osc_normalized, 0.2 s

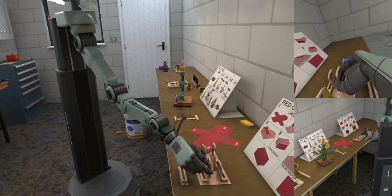R 950 -4 63, 57 51 -64, 67 -74 0, 21, tips 20 28 148, 20 83 150, 8 53 81, -13 49 72. Base. Camera 1334 -640 601, -71 63 -32, 68 73 -6

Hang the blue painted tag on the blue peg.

[-0.002, 0.003, 0.034, 0.000, 0.000, 0.000, 0.90, 0.000, 0.000, 0.000, 0.000, 0.000, 0.000, 0.000, 0.000, -0.020, 0.000, 0.004, -0.009, 0.000, 0.000, 0.000]
